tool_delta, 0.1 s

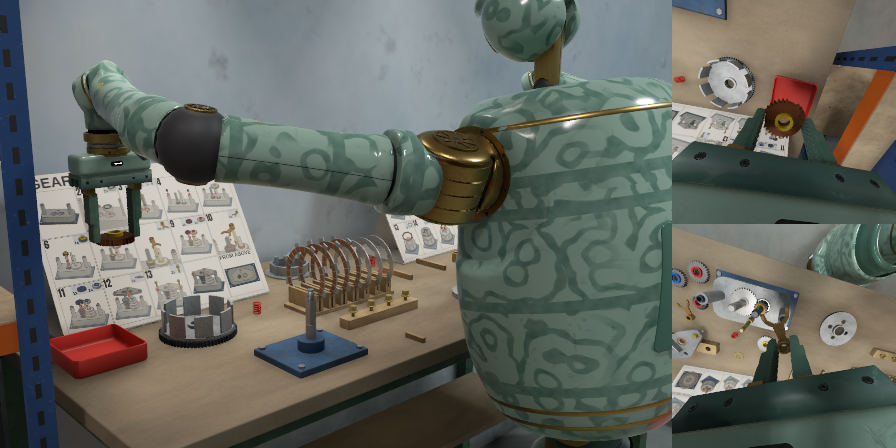R 423 262 1535, 1 100 -1, -35 0 -94, 17. L -337 258 1102, 0 100 0, -76 0 -65, 52. Base. Camera 466, 0 22 98, 100 0 0

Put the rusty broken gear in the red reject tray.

R500500500500500500483 L499501506500500500490 B500500500
